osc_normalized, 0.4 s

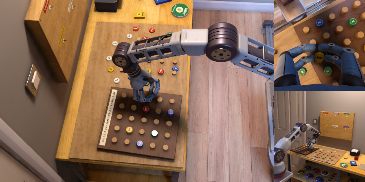R 913 44 68, -44 25 -86, 50 87 0, 5, tips 18 -15 126, 18 5 124, -18 20 131, -18 -20 131. Base. Camera 821 720 1370, 11 -47 -88, -99 -11 -6

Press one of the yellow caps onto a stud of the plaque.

[0.010, 0.011, -0.044, 0.000, 0.000, 0.000, 0.92, 0.000, 0.000, 0.000, 0.000, 0.000, 0.000, 0.000, 0.000, 0.000, 0.000, 0.000, 0.000, 0.000, 0.000, 0.000]
